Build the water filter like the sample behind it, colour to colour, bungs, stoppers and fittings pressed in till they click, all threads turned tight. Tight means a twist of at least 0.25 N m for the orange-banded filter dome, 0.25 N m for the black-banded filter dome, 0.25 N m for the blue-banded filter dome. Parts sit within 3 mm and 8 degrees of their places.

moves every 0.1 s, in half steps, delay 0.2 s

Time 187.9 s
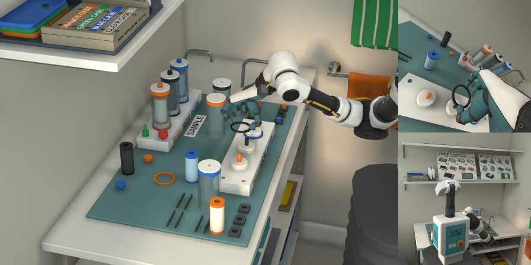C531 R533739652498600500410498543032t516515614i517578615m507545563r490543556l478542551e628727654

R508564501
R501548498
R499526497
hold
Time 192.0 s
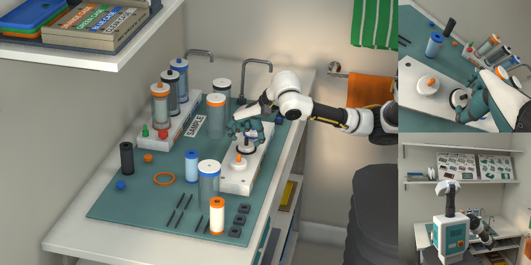C531 R533749652499600502408498539036t516512617i515581617m507544565r490542558l478541553e625737644

R411460440500456500500i500502500m500500505r500500502
R412462441499454502500t499499500m500499504r500500502l500500502
R412466441499454502500
R418484444499456502500r500500502
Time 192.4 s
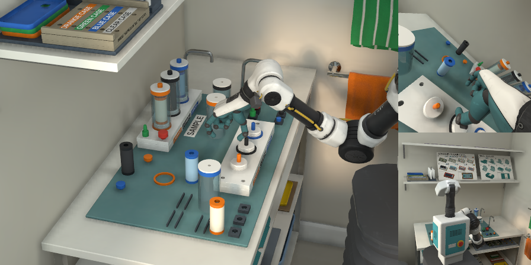C531 R516742641499600501401499512040t516510616i515584617m507544572r490541562l478540556e601741629

R425504447500462500500r500500502l501500501
R444516459500470500500l501500501
R464514473499480502500r500500502
R484506486499490502500r500499501
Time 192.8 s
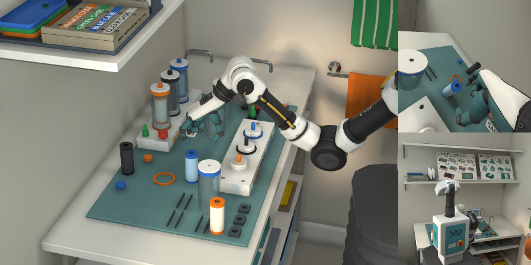C531 R500740630499600500401499483040t515509616i515585618m507543574r490541564l478540558e585737618

Rr500499501l500499501
hold
hold
hold
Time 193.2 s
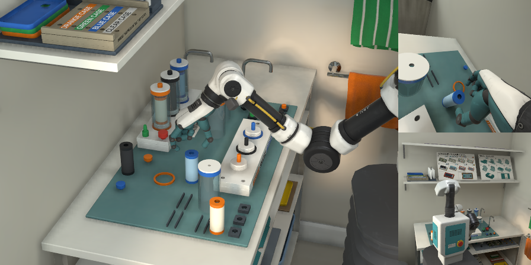C531 R496742628498600500403498476040t515509616i515585618m507543574r490540566l478539559e583737617

hold
R504498500
hold
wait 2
R501502498t500504494i500495493
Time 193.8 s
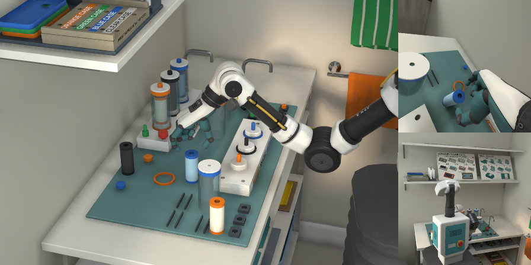C531 R497742628498600500403498477040t515509616i515585618m507543574r490540566l478539560e584737617

R499510497t500505493
R500524496t501504493i501496493
R502532496t501508499i501492499m500500499r500500499l501500499
R503530499t501501498i500500498m500500501r500501500l501500500
R503520499t500507500i500493498m500500499r500500499l501500499
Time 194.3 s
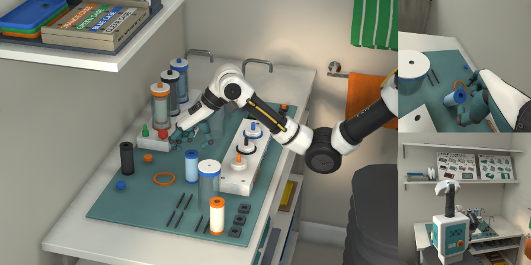C531 R496746628498600500403498477032t515514609i516579610m507543574r490540566l478539560e586738616

R501508498t501512497i502489495m500500497r500500497l500500498
Rt500497499i500503500m500500501r500500501l500500501
Rr500500501l500500501
Rt500490500i499511502
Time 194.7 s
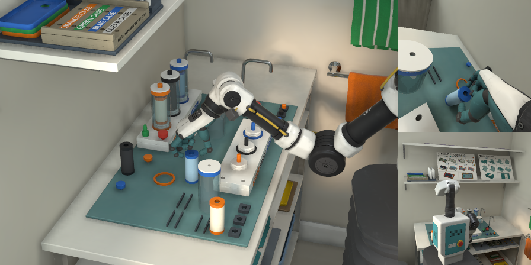C531 R496750628498600500403498477019t516523608i517570607m507543572r490540564l479539558e587739616

Rt500496500i499504500
hold
Rt501512498i501487498
hold
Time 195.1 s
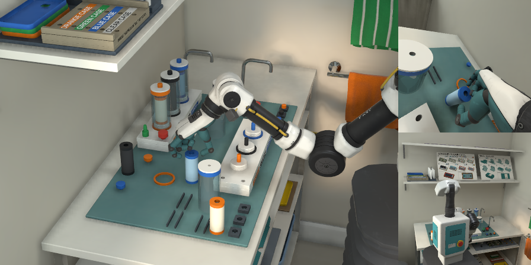C531 R496750628498600500403498477033t516514608i516580609m507543575r490540566l479539559e587739616

hold
Rt501505500i500498500
Rt500499499i501497498m500500498r500500499l500500499
Rt500503498i501492497m500500497r500500497l501500498
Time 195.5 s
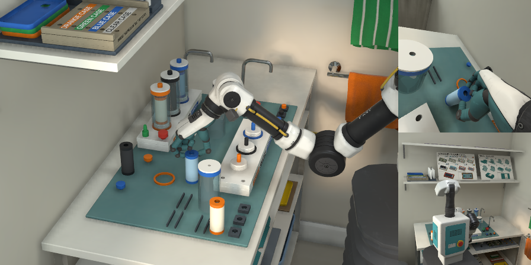C531 R496750628498600500403498477019t516523607i517570608m507543575r490540566l479539559e587739616

Rt500506497i502489495l501500497
Ri501491497m500500497r500500497
R503490499500498500500t501511496i502489496m500500497r500500497l501500497
R505478502500496500500t501508498i501492498m500500497r500500497
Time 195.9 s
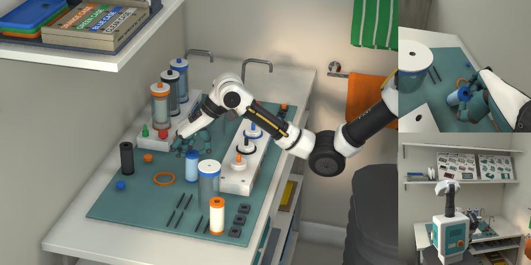C531 R496750628498600500403498477019t516522607i517568607m507543572r490540563l479539557e587739616

R519464517500490500500t501504499i501494499m500500497r500500497l500501498
R537454534500480500500t500504498m500500497r500500497l500500498
R554450555500470500500m500500497l500500498
R566450567498464499500t500505498m500500497r500501497l500501498
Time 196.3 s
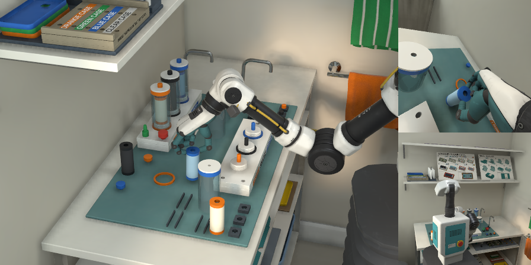C531 R498746631498600500404498472018t517523607i517569608m507543568r490540560l479539554e588737623

R574452575498460499500t500506498i501492497m500500497
R576454576498458499500t500507497i502491496l500501499
R576458576498458499500t500508497i502490496m500501498r500501499l500501499
R576462576496458498500t500509496i502489495
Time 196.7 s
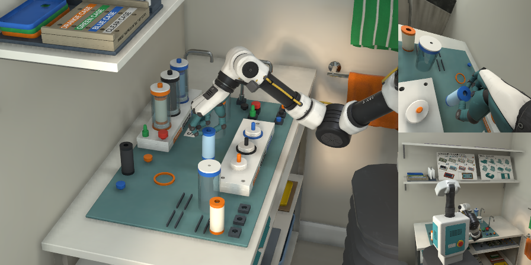C531 R511737644499600499414499449018t517523607i517569608m507543565r490541557l479540552e601726649

R577464578496456498500t500511496i502488495r500501499l500501499
R579466579499456497500m500501499r499502499
R576472576499458497500
R569480570499460497500
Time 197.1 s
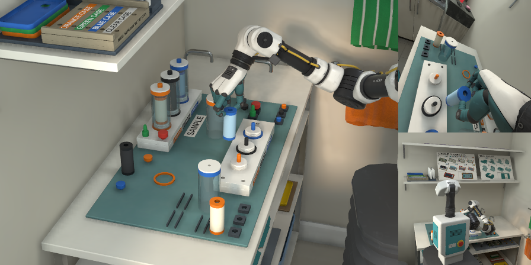C531 R526730660500600498433498426019t517523607i517569608m507544563r490542556l478541551e614708665

R557490558498468499500
R541500540498478499500
R524506520501488498500t501509497i502490496
Rt501505498i501493498
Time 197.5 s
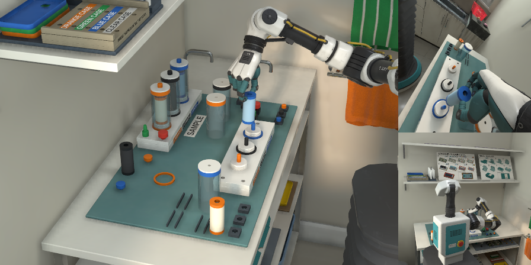C531 R539728673501600497453498412019t517523607i517569608m507545562r490543556l478542551e618700669

Rt500504498i500494498
R502496496500500500500
hold
hold
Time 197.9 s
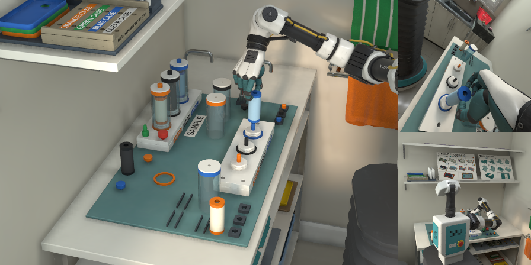C531 R541729675502600497456499410019t517523607i517569608m507545562r490543556l478542551e618700669

hold
R501498498501500498500
R499498497500500496500
R499502497500500496500
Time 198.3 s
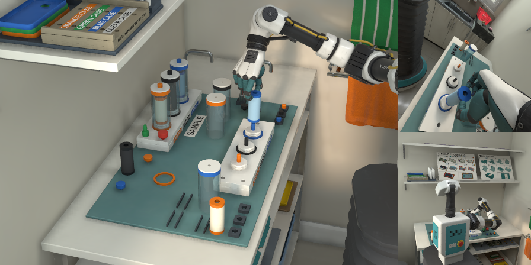C531 R541729675502600497456499410019t517523607i517569608m507545562r490543556l478542551e618700669

R499506497
R501508498501500498500
R503508499
R503508497
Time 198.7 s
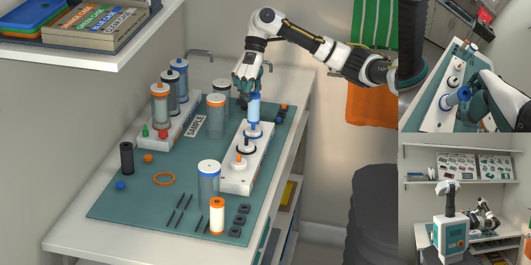C531 R540731675505600497456499410019t517523607i517569608m507545562r490543556l478542551e615702668

R503508497
R502508496
R501508498
R501508498
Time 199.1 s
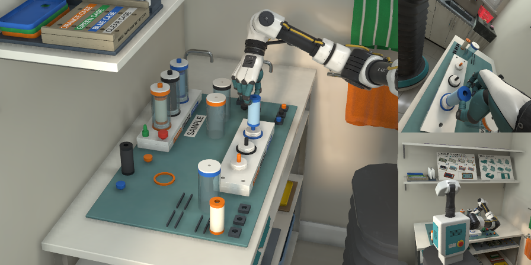C531 R540733675505600497456500410019t517523607i517569608m507545562r490543556l478542551e616703667

R502508496
R502508496
R502508496
R503506499
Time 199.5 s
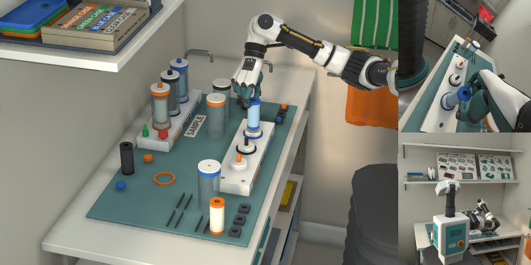C531 R540735675505600497456500410019t517523607i517569608m507545562r490543556l478542551e616704667

R503506499
hold
hold
Ri501493497
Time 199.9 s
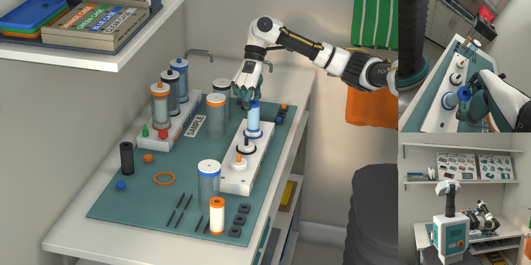C531 R540737675505600497456500410019t517523607i517569608m507545562r490543556l478542551e616705667

R502498496i501494498
hold
Rt500502499i501497499
Rt500500501i500499500
Rt500498500i500502500
Rt499495500i499504500
Rt498490503i498512502m500499503r500499502l500499501
Rt498485510i498516509m500499506r501497503l501497503
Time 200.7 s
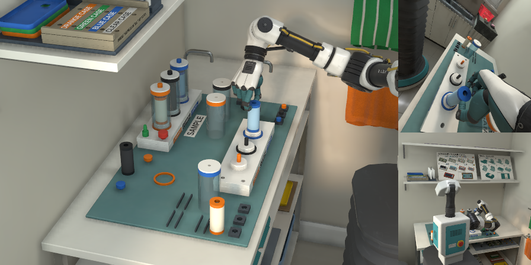C531 R540737675505600497456500410020t517522607i517569608m507545562r490543556l478542551e616705667

Rt499491509i499512509r500498506l501498505
Rt499496505i500505506m500500506r500499504
Rt499500501m500500506r500500503
Rt500501500r500500502l500501503
